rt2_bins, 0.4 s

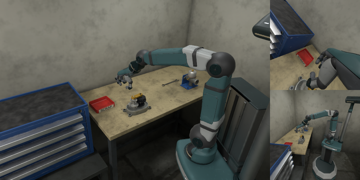R 366 -355 192, 2 -3 -100, 63 -78 3, 19, tips 17 23 106, 17 71 107, 6 44 74. Base. Camera 484 622 759, -16 -85 -51, -98 18 1

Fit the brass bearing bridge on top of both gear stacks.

0 129 129 129 128 129 129 205 128 128 128 128 128 128 128 128 128 128 128 128
